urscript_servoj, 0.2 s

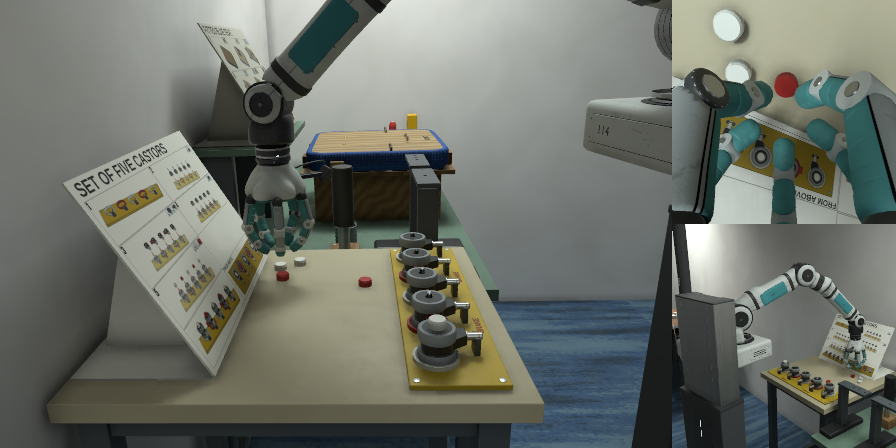R joints 22 58 76 0 46 -76, 654 -235 70, 0 0 -100, 58 82 0, 37, tips 0 -27 146, 25 -8 146, 16 21 146, -16 21 146, -26 -8 146. Torso joints 752. Base. Camera 662 682 399, -12 -94 -31, -99 13 -4
servoj([0.3767, 1.0048, 1.3331, -0.0012, 0.8022, -1.3292])
rq_move(195)
set_thumb([0.000, -0.027, 0.146])
set_index([0.025, -0.008, 0.146])
set_middle([0.016, 0.021, 0.146])
set_ring([-0.016, 0.021, 0.146])
set_little([-0.026, -0.008, 0.146])
set_torso([0.752])
set_base([0.000, 0.000, 0.0000])

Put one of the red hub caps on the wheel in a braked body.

servoj([0.3769, 1.0267, 1.3286, -0.0010, 0.7848, -1.3293])
set_thumb([0.000, -0.026, 0.146])
set_ring([-0.015, 0.021, 0.146])
set_little([-0.025, -0.008, 0.146])
set_base([0.000, 0.000, 0.0001])
